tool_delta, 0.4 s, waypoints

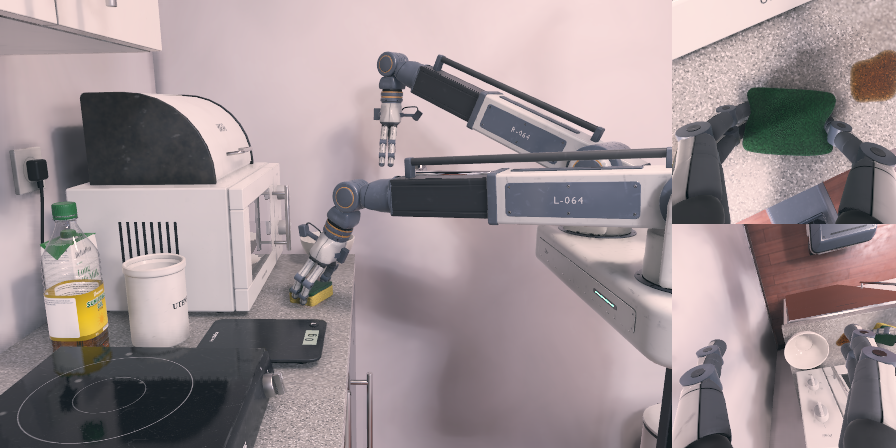R 142 148 1471, -4 100 1, -20 0 -98, 126, tips 0 -75 146, 12 74 147, -12 74 147. L -62 403 1138, -38 90 22, 50 0 87, 74, tips 0 50 145, 12 -41 147, -12 -41 147. Camera 426, 0 22 98, 100 2 0

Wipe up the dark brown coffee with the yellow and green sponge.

R500500500 L503468502500500500485t500496500i500504500m500505499
